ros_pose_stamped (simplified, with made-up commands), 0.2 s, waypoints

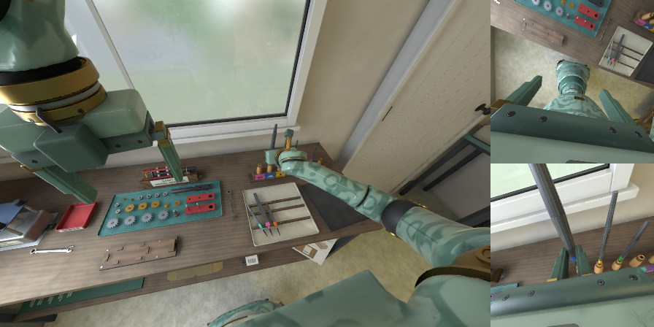R 614 -295 879, 85 -11 -51, -13 -99 0, 15. L 339 86 1156, 1 -1 -100, 0 -100 1, 110. Base. Camera 152 -25 1349, 65 -21 -73, -30 -95 0
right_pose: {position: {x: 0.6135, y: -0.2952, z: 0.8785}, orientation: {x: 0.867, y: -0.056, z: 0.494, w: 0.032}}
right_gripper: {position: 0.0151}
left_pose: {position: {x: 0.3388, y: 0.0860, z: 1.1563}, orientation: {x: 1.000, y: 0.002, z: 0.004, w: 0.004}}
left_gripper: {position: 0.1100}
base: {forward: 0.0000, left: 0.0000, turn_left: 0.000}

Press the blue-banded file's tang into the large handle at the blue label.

right_pose: {position: {x: 0.6133, y: -0.2953, z: 0.8779}, orientation: {x: 0.867, y: -0.057, z: 0.494, w: 0.033}}
right_gripper: {position: 0.0003}
left_pose: {position: {x: 0.3388, y: 0.0860, z: 1.1562}, orientation: {x: 1.000, y: 0.002, z: 0.004, w: 0.004}}
